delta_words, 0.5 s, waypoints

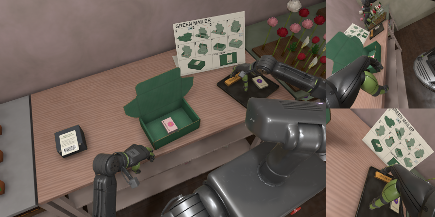R 340 868 806, 1 100 0, -40 0 91, 96, tips 15 -9 124, 24 102 125, 7 102 125, -10 41 66, -21 39 59. L -124 847 360, 6 100 4, -67 7 -74, 50, tips 15 -14 124, 24 -79 125, 7 -79 125, -10 -41 66, -21 -39 59. Base. Camera 1806, -5 80 60, 100 6 0

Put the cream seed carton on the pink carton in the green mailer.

R right 154 down 18 away 90 cw 3 close 1t500500500i500500500m500500500r500500500l500500500 L right 0 close 1t500500500i499500500m500500500r500500500l500500500 B500500500
